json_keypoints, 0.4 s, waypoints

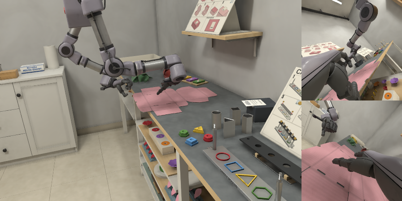R 402 -119 862, 0 29 -96, 0 96 29, 69, tips 79 50 106, 29 133 109, 5 135 117, -18 125 114, -41 108 100. L 194 45 854, 51 -57 -65, -43 48 -76, 27, tips 16 -18 109, 23 -75 110, 5 -44 74, -11 -40 66, -27 -38 59. Base. Camera 49 -1466 1318, 17 93 -33, 98 -21 -8
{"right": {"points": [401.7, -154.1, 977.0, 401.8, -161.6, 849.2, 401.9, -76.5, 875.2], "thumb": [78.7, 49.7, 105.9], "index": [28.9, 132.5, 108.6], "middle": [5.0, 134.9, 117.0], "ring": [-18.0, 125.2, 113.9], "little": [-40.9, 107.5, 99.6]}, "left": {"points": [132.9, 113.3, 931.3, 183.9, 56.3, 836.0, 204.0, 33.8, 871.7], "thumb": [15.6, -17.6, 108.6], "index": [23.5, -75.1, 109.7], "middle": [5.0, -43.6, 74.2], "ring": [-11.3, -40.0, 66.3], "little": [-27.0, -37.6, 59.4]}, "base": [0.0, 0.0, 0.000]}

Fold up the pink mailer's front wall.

{"right": {"points": [401.5, -154.0, 976.8, 401.8, -143.7, 854.6, 401.9, -94.5, 869.5], "thumb": [59.6, 101.3, 76.2], "index": [29.8, 143.6, 97.6], "middle": [5.0, 153.0, 102.1], "ring": [-19.8, 144.2, 98.2], "little": [-43.9, 121.5, 85.6]}, "left": {"points": [133.1, 113.3, 931.4, 184.1, 56.2, 836.1, 204.3, 33.6, 872.0], "thumb": [15.5, -17.5, 108.6], "index": [23.3, -75.1, 109.8], "middle": [5.0, -43.5, 73.6], "ring": [-11.2, -40.0, 65.5], "little": [-27.0, -37.6, 58.9]}, "base": [0.0, -0.1, 0.000]}
